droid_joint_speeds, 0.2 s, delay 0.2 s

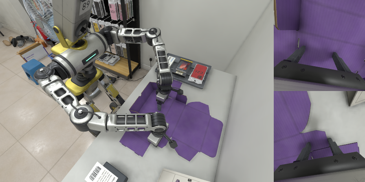R joints 86 14 -93 49 -91 79 -141, 607 -121 15, 9 5 -99, -8 -100 -6, 58. L joints 97 20 -111 75 -81 72 -126, 528 95 15, 5 0 -100, 1 -100 0, 92. Torso joints 318. Base. Camera 655 -351 702, -36 51 -78, 84 54 -4

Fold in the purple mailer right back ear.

[0.02, 0.16, 0.20, 0.09, 0.21, -0.01, -0.08, 0.49, 0.00, 0.00, 0.00, 0.00, 0.00, 0.00, 0.00, 0.17, 0.000, 0.000, 0.000, 0.00]
